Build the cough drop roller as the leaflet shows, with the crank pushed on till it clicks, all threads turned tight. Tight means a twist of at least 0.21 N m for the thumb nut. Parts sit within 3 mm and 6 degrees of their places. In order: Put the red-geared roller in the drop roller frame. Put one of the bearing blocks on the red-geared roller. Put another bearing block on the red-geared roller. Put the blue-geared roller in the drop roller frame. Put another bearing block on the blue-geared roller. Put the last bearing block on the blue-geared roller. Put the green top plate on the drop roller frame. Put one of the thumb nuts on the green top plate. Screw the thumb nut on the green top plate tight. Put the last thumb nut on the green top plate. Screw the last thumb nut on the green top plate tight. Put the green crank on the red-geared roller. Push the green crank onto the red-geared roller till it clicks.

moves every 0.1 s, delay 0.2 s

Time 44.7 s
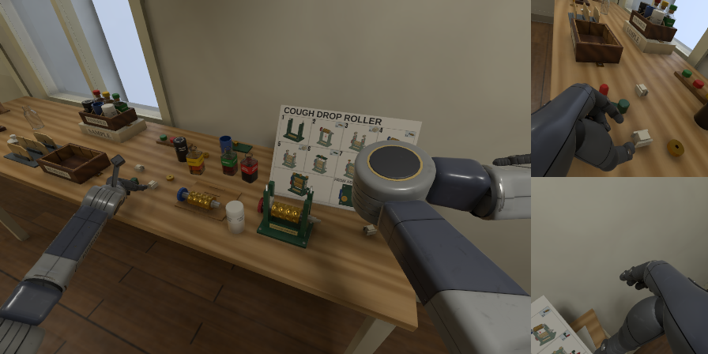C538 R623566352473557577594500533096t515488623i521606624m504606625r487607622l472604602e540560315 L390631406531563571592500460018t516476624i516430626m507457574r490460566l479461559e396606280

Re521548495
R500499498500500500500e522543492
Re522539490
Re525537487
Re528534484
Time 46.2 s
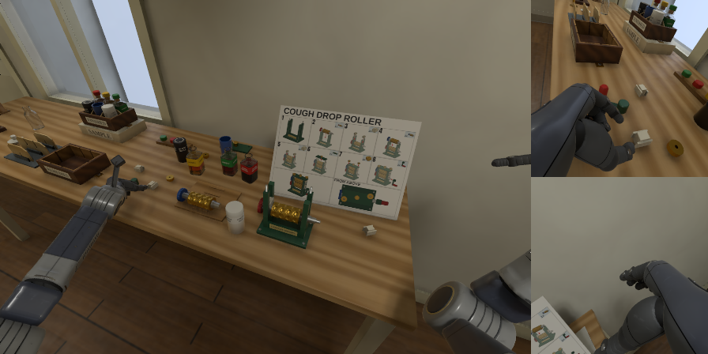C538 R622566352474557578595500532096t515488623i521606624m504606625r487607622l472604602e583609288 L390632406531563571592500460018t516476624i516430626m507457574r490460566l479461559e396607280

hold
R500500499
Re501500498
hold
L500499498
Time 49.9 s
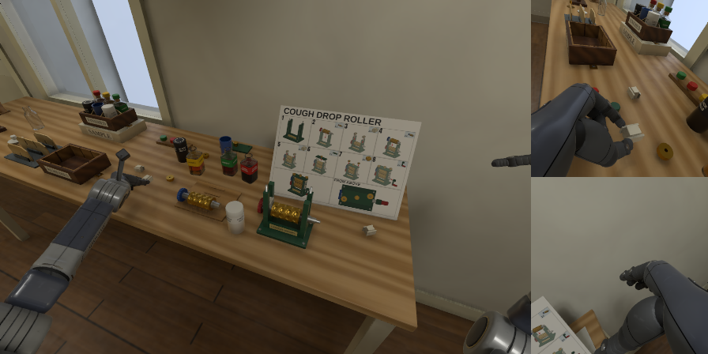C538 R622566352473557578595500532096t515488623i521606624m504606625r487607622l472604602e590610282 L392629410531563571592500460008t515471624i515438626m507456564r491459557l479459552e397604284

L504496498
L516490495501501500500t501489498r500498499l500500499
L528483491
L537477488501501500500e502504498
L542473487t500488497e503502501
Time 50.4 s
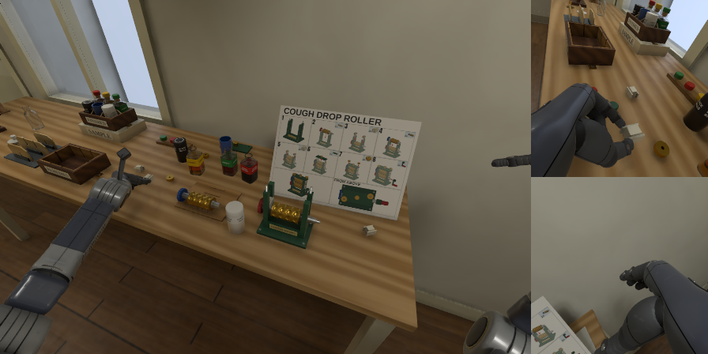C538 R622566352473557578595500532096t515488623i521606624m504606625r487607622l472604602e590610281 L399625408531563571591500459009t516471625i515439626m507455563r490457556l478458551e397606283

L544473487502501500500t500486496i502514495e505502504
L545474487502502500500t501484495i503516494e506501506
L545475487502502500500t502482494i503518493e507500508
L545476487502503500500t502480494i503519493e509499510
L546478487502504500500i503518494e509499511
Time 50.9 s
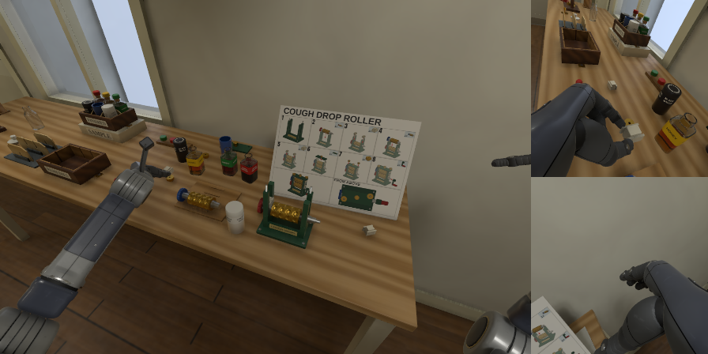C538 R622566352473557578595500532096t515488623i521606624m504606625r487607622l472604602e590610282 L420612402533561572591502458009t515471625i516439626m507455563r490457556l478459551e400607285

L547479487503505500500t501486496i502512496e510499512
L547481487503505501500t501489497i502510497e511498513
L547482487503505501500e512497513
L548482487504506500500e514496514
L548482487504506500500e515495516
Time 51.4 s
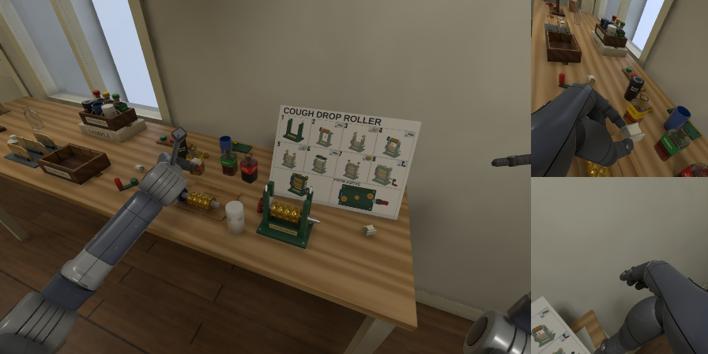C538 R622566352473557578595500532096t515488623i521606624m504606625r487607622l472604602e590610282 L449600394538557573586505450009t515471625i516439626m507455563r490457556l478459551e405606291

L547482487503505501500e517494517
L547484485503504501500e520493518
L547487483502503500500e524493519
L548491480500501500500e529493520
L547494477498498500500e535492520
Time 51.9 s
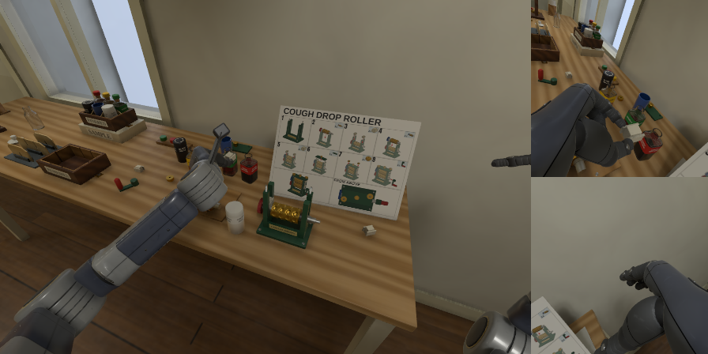C538 R622566352473557578595500532096t515488623i521606624m504606625r487607622l472604602e590610282 L476591387544553572582509443009t515471625i516439626m507455563r490457556l478459551e416603301

L546497475497496500500e541491519
L546500473497494499500e545491516
L546501472496493499500e549490513
L545502473496494500500e551489509
L544503473496494500500e550490505
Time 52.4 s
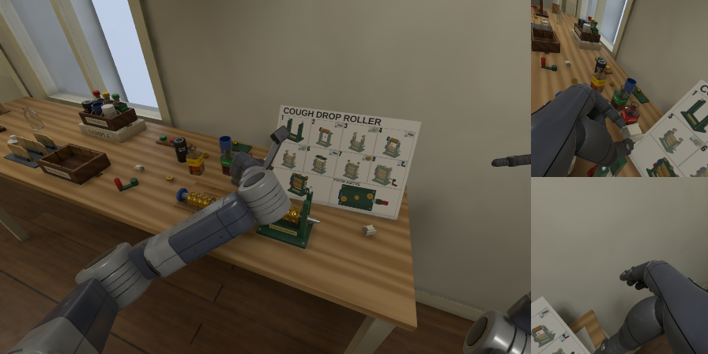C538 R622566352473557578595500532096t515488623i521606624m504606625r487607622l472604602e590610282 L500590374539556573586506449009t515471625i516439626m507455563r490457556l478459551e439598310

L542507474496494499500e549492500
L534512479496495499500
L518519488
L505520495
L499511498500500500500
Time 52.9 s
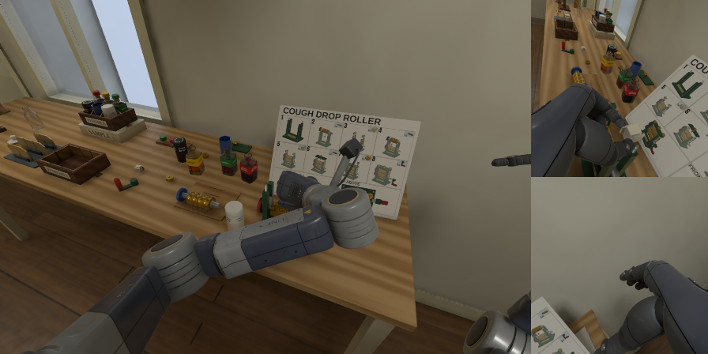C538 R622566352473557578595500532096t515488623i521606624m504606625r487607622l472604602e589610282 L521595362532562572591502458009t515471625i516439626m507455563r490457556l478459551e460596309

L499502499
hold
hold
hold
L498499499
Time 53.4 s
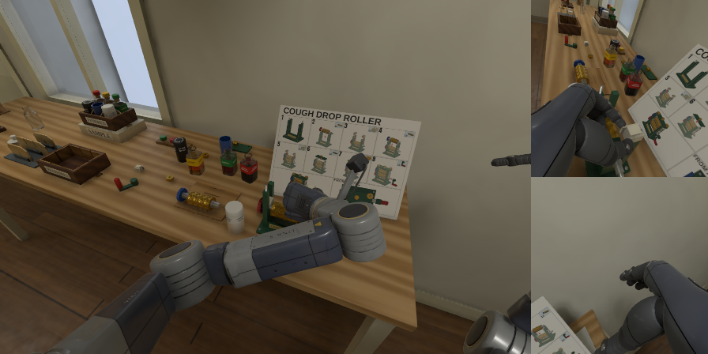C538 R622566352473557578595500532096t515488623i521606624m504606625r487607622l472604602e589610282 L522599361531562572591502458009t515471625i516439626m507455563r490457556l478459551e460598309

L496499499
hold
hold
L499499499
hold
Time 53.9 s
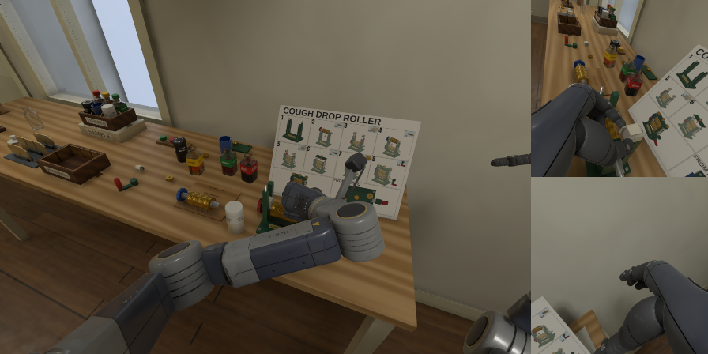C538 R622566352473557578595500532096t515488623i521606624m504606625r487607622l472604602e589610282 L521599361531562572591502458009t515471625i516439626m507455563r490457556l478459551e460598309

hold
L498501499
L498503499500501500500
L498505498
L499506498
L499508499
L499511499
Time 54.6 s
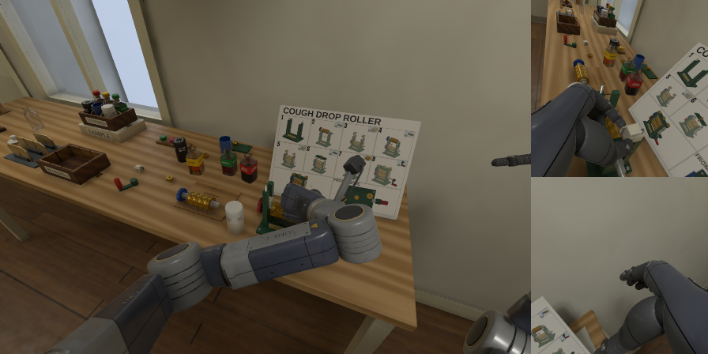C538 R622566352473557578595500532096t515488623i521606624m504606625r487607622l472604602e590610282 L521601361532562572591502458009t515471625i516439626m507455563r490457556l478459551e459599308

L499515499
L499520499e495507496
L499522499500500499500e494507496
L499520499
L499517499499501499500
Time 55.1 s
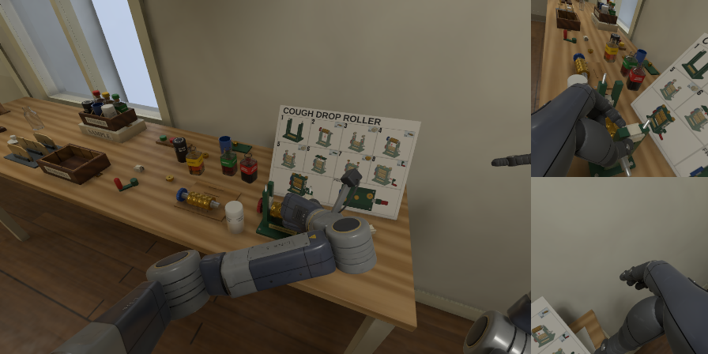C538 R622566352473557578595500532096t515488623i521606624m504606625r487607622l472604602e589610282 L521611361532562572591502458009t515471625i516439626m507455563r490457556l478459551e457604306

L499514499499501498500
L499510499t502489497
L499507498
L499504499
hold
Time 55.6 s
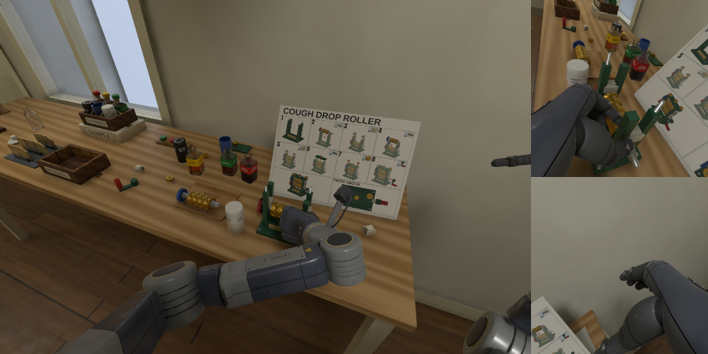C538 R622566352473557578595500532096t515488623i521606624m504606625r487607622l472604602e589610282 L521618361534562571590500457009t516471625i516439626m507455563r490457556l478459551e455607303

hold
Lt501490498
Lt500495499i500505499
Lt500501500i500499500
Lt500501500i500498500
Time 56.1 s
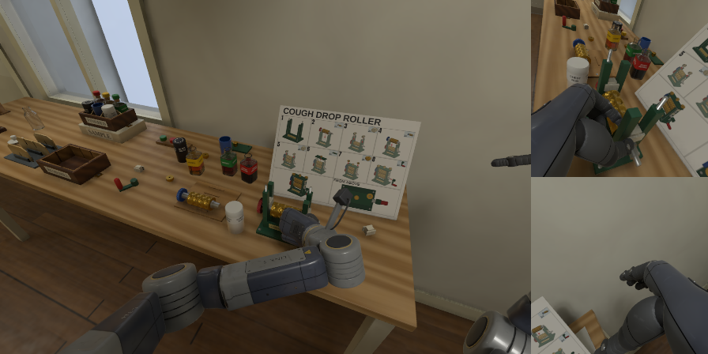C538 R622567352473557578595500532096t515488623i521606624m504606625r487607622l472604602e589610282 L521619361534562571590500457009t516471625i516439626m507455563r490457556l478459551e455607303

Lt500503500i500497500
Lt500504500i500497500
L499499499t500506500i500493500m500501503r500502502l500501502
Lt500502499m500501507r500501504l500501503
Li499497499m500502507r500503505l501502506
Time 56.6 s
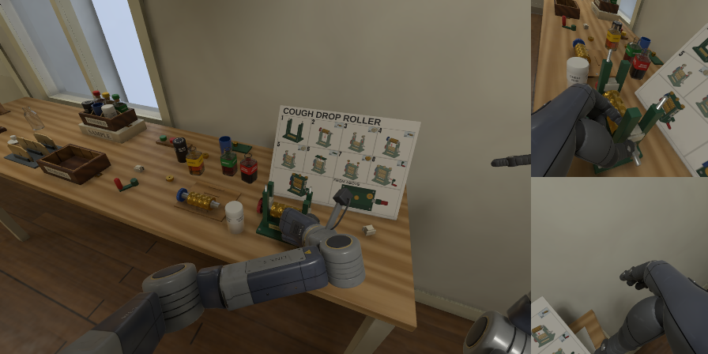C538 R622567352473557578595500532096t515488623i521606624m504606625r487607622l472604602e589610282 L521619361534562571590500457017t516476625i516433626m507456563r490458556l478459551e455607303

Lt499499500m499500506r500501506l500500504
Lm499500505l500500502
L497494495m500499503r500499503l500500502
L494487489r500500502
L492482484m500499501r500500502
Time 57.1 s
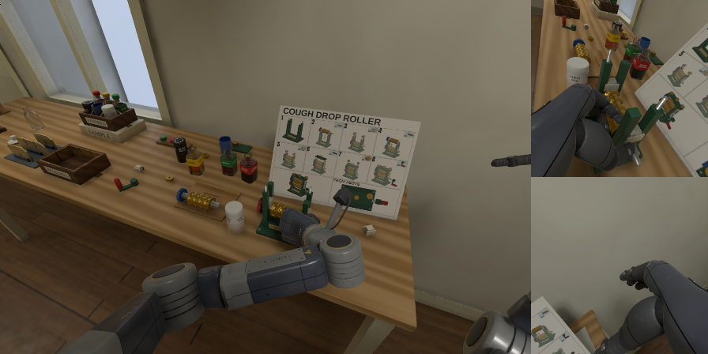C538 R622567352473557578595500532096t515488623i521606624m504606625r487607622l472604602e589610282 L521618360534562571590500457018t515477625i515430625m506457573r490460564l478460557e455607303

L491479482l501500501
L491480484r500500501l501500501e498495504
L493484487m500500501e500497502
L496490492l500501501e502501499
L498496496
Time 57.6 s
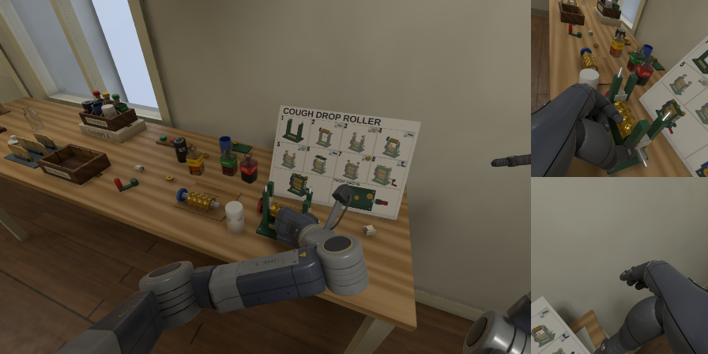C538 R622566352473557578595500532096t515488623i521606624m504606625r487607622l472604602e589610282 L517608352534562571590500457018t515476625i515430625m506456574r490460566l479460559e454606304

Ll500500501
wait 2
Lt500501500i500498501m500500501
Lt500509501i501488502m499499513
Lt500522501i502477501m498487534
Lt500530499i505472498m498458546
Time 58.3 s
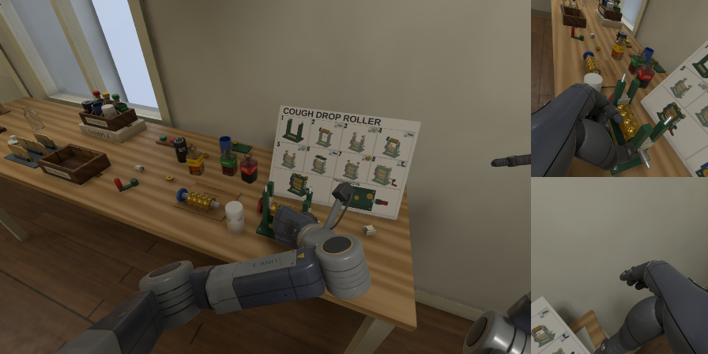C538 R622566352473557578595500532096t515488623i521606624m504606625r487607622l472604602e589610282 L517607352534562571590500457027t515482625i515422627m506457583r490460566l479461560e454607304

Lt500526497i507479498m500440535
Li507487498m502457515
Lm502475502
Lm501491499
Li500499500
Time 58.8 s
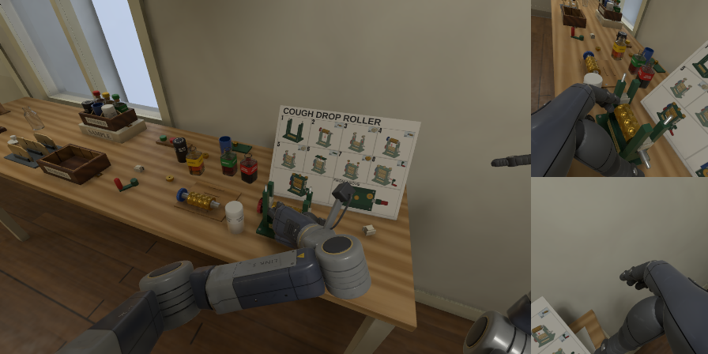C538 R622566352473557578595500532096t515488623i521606624m504606625r487607622l472604602e589610282 L517607352534562571590500457096t515511623i524395625m506396626r490460566l479461560e454607304

hold
hold
hold
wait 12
L487502495499504505500t500492501i500506501m500504500
L474505491498510510500t500483501i500515501m500512500
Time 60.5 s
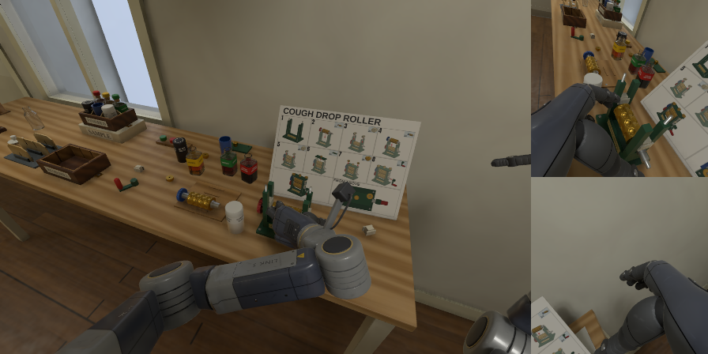C538 R622566352473557578595500532096t515488623i521606624m504606625r487607622l472604602e589610282 L517607352534562571590500457096t515512623i524394624m506393625r490460566l479461560e454607304

L463506491497514514500t500484501i500514500m500513500
L458506494496516517500t500486500i500511500m500513500e449503496
L457505501496517518500t500493500m500512500e445497495
L457503508496517518500t500496500i500506500m500505500e444493492
L457501515496517518500m500505500e445488489
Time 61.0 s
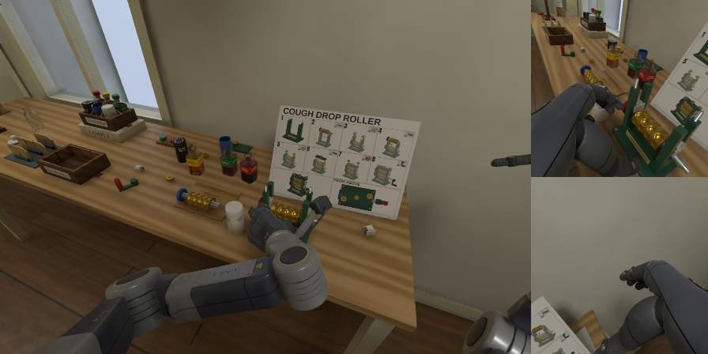C538 R622566352473557578595500533096t515488623i521606624m504606625r487607622l472604602e590610282 L500611348533573560576517437067t515492624i524411625m506409625r490460566l479461560e430609302

L457500521496517518500t501490500i500503500r500500499l500500499e447484487
L458499524496517518500t500499500r499500500l500500499e450480486
L458499524496517519500l501500500e455477485
L460501526496517519500r500500501l500500501e462475486
L463504528496517518500e467473488
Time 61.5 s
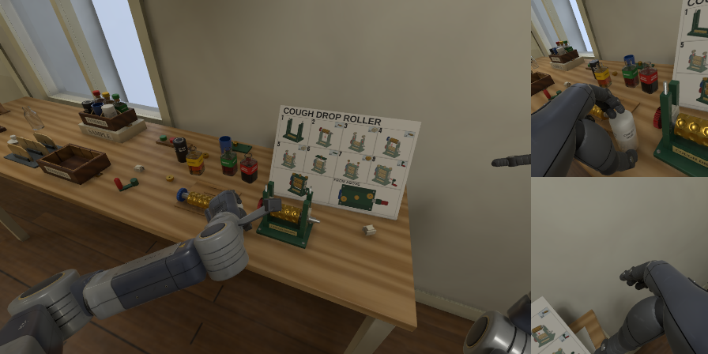C538 R622566352473557578595500533096t515488623i521606624m504606625r487607622l472604602e590610282 L475612360520588543538533414056t515487624i524416625m506416625r490460566l479461559e402600294

L466507530497517518500t500501500e474472491
L469510532497518518500e481471496
L472513535496518518500
L475514536496517518500
L477514535497516517500
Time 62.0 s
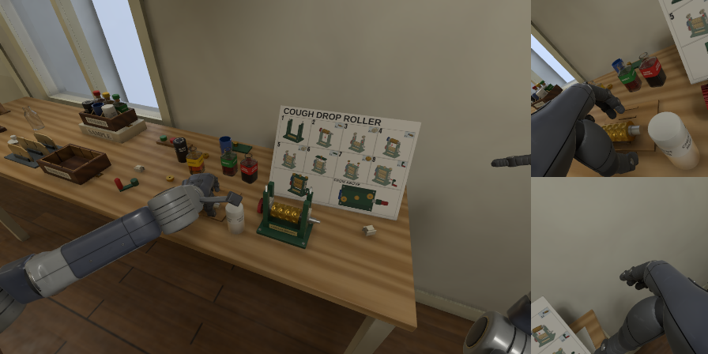C538 R622566352473557578595500532096t515488623i521606624m504606625r487607622l472604602e590610282 L456617377500595532495532405058t515489624i524416625m506416625r490460566l478461560e389584291

L479514532497516516500
L483511525498513512500e506481512
L489507517499508508500
L495503507500504505500
L498501501
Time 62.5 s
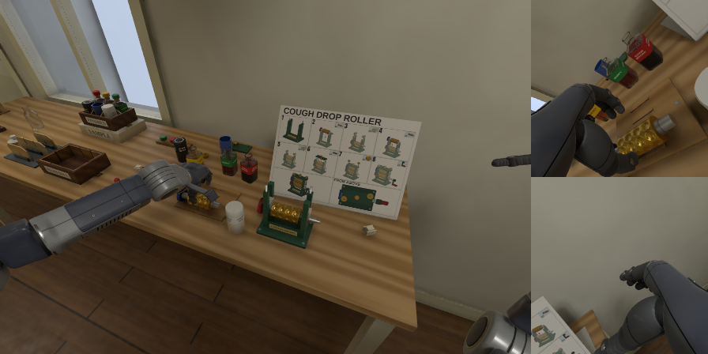C538 R622566352473557578595500532096t515488623i521606624m504606625r487607622l472604602e590610281 L445624392484594529466522409058t515489624i524416625m506416625r490460566l478461560e391574296

L500500499500500500500
hold
hold
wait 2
L501499499
hold
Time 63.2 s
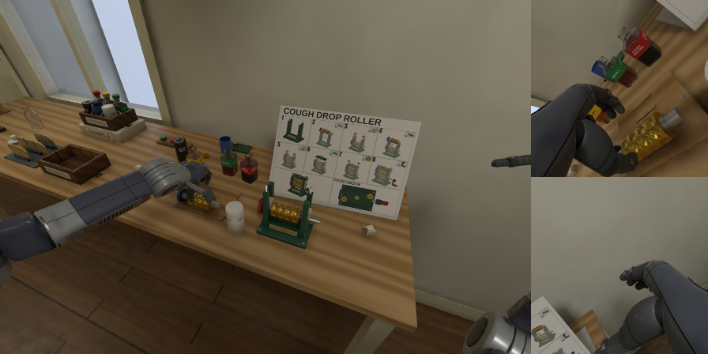C538 R622567352473557578595500532096t515488623i521606624m504606625r487607622l472604602e590610281 L444625393482594529463521409058t515489624i524416625m506416625r490460566l478461560e391573296

L501499498
hold
L500500499
hold
L499505499
L499515499
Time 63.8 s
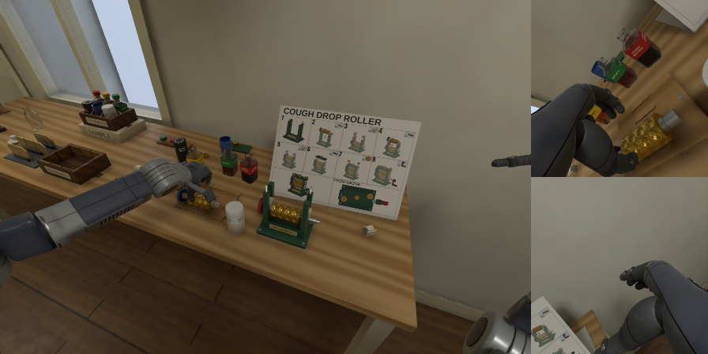C538 R622567352473557578595500532096t515488623i521606624m504606625r487607622l472604602e590610281 L445625393482594529463521409058t515489624i524416625m506416625r490460566l478461560e391574297

L498521500
L499520500
L499516499
L500511498
L499506499
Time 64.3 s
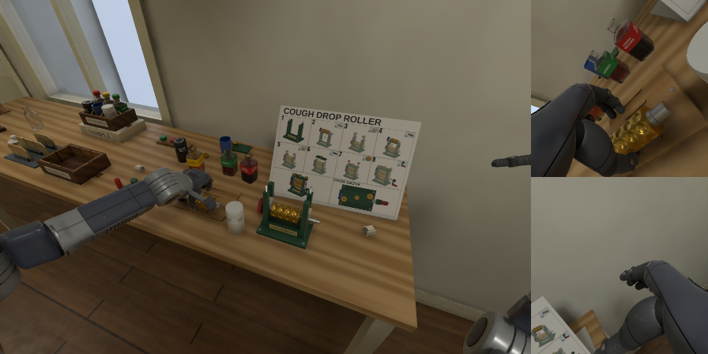C538 R622567352473557578595500532096t515488623i521606624m504606625r487607622l472604602e590610281 L445634393482594529463521409058t515489624i524416625m506416625r490460566l478461560e392580296

hold
L500500499
hold
hold
Lt500495500i500505500m500505500
hold
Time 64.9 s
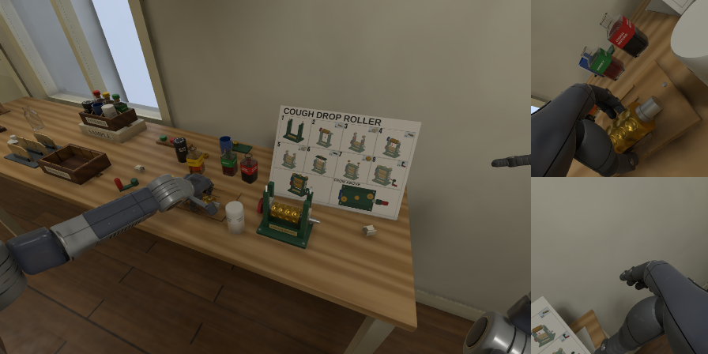C538 R622567352473557578595500532096t515488623i521606624m504606625r487607622l472604602e590610281 L444636393482594529463521409058t515489624i524417625m506416625r490460566l478461560e393581296

Lt500495500i500505500m500505500
Lt500496500i500505500m500505500
Lt500496500i500505500m500505500
Lt500496500i500505500m500505500
Lt500496500i500505500m500505500
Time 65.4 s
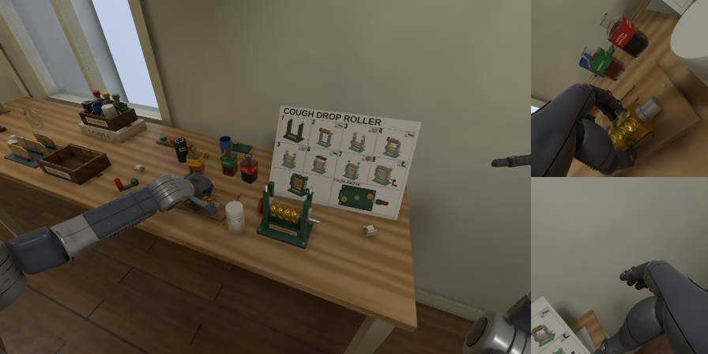C538 R622567352473557578595500532096t515488623i521606624m504606625r487607622l472604602e590610281 L444636393482594529463521409042t515482624i524425625m506425625r490460566l478461560e393581296

Lt500493499i500504499m500504499r500500499l501500499
Lt502473493i499512497m500512496r500500497l501500497
Lt505457483i498521494m499520492
L500497499t506453480i497523493m499522491r500500497l501500497
L500493499t506453479i497526492m499524490r500500497l501500497e499492502
L500486499m500525490r500500497
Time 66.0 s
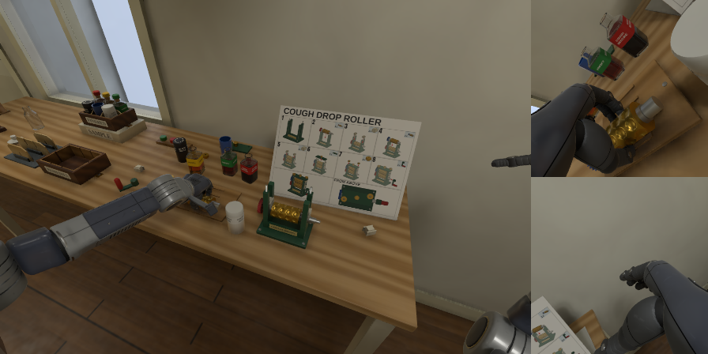C538 R622567352473557578595500532096t515488623i521606624m504606625r487607622l472604602e590610281 L444636393482594529463520409037t515479624i524427625m506427625r490460563l479461557e393581296

L500477499t505453478m500524490r500500497l500500498
L500473498t504451478m499523491r500500497l500500498
L501473497
L501480498r500499498l500499498
L501489499
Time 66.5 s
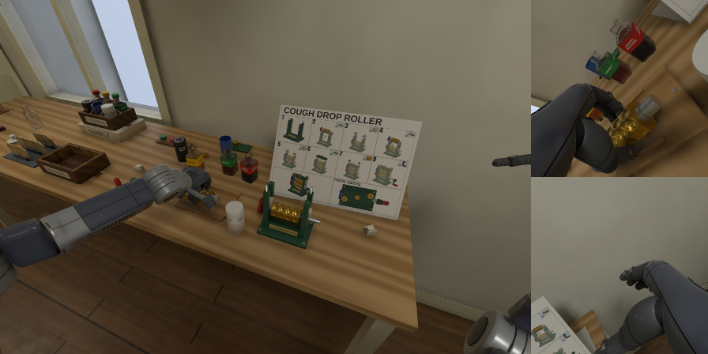C538 R622566351473557578595500532096t515488623i521606624m504606625r487607622l472604602e590610281 L444626393482594529463521409037t517480625i524428625m506429625r491460559l479461553e391575296

hold
Lt502451477m500522490r499499499l500499499
hold
L507491500
L520485506501501501500i497524492r500499499l500499499
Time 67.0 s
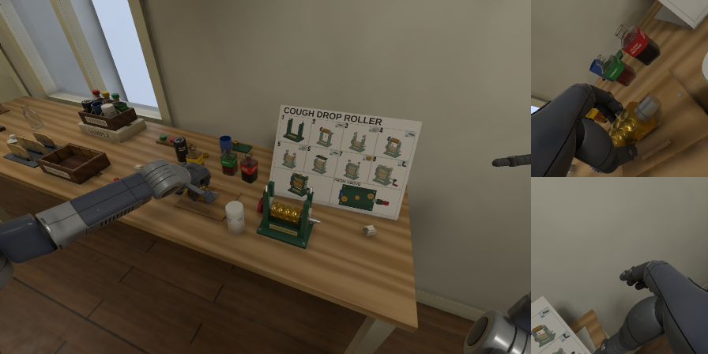C538 R622566352473557578595500532096t515488623i521606624m504606625r487607622l472604602e590610281 L444626393482594529463521409037t517480624i524428625m506428625r490459557l478459552e391574296

L533478512e523488523
L541474515e531484528
L546471513501500502500e535485527
L548470508501501502500e536486524
L548470501e533485519
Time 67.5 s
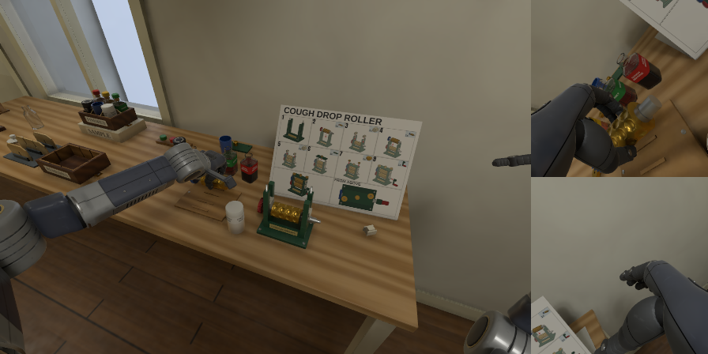C538 R622566351473557578595500532096t515488623i521606624m504606625r487607622l472604602e590610281 L465615400481594529462520410037t516480624i523428625m507428625r490458556l478458551e404569307

L547471493501500501500e532485516
L547471487501500502500e532485514
L547472484501501502500e533484512
L547473482501501501500e533486510
L546473481501501501500e534486508
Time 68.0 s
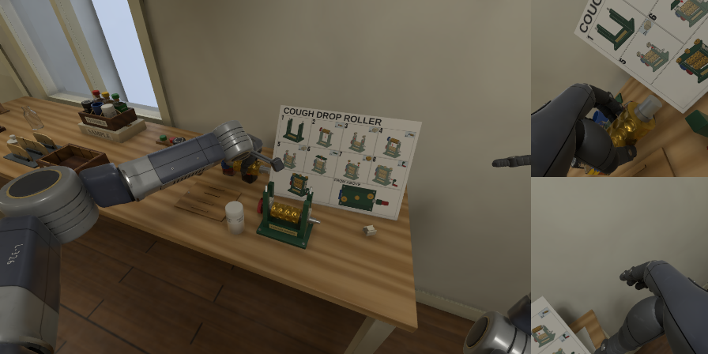C538 R622566351473557578595500532096t515488623i521606624m504606625r487607622l472604602e590610281 L489603397479593530460520410037t516480624i523428625m507428625r490458556l478458551e421561316

L541475475e531486506
L534479464501500501500e522488503
L523488455501501502500e511491501
L513497451e503495500
L504508460t502451477r500499500e499501500
